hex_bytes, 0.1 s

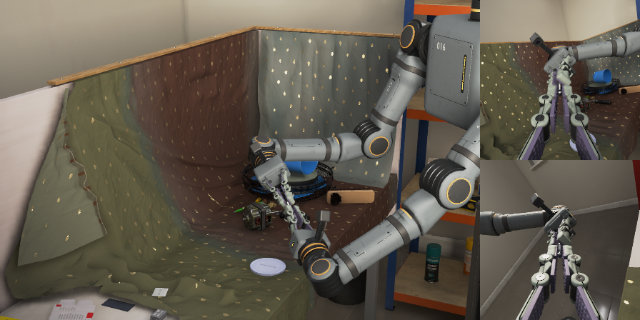R 107 623 1589, 24 24 -94, -85 53 -8, 6. L 121 637 1537, -24 -25 94, 94 20 29, 6. Camera 906, 0 31 95, 100 1 0

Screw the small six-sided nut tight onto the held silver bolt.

7FA80B8007F5816A48D948008008008087F4A40FFF
